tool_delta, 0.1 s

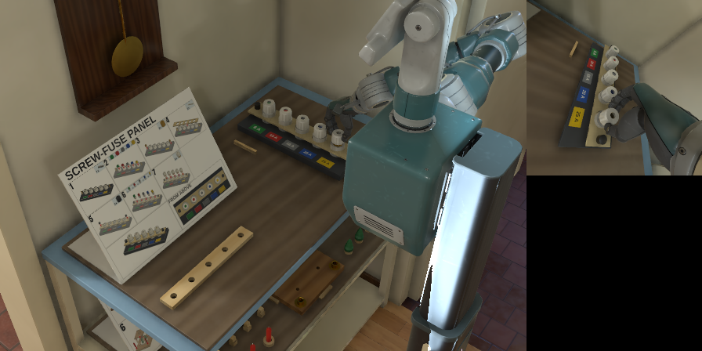R 205 1205 1501, 0 100 0, -56 0 83, 27, tips 15 25 124, 24 67 125, 7 67 125, -10 43 56, -22 41 51. Base. Camera 1309, 0 67 74, 100 0 0

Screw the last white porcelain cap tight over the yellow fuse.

R501502500500500556485t503519495i499491498m500492498r500500500l500500500 B500500500
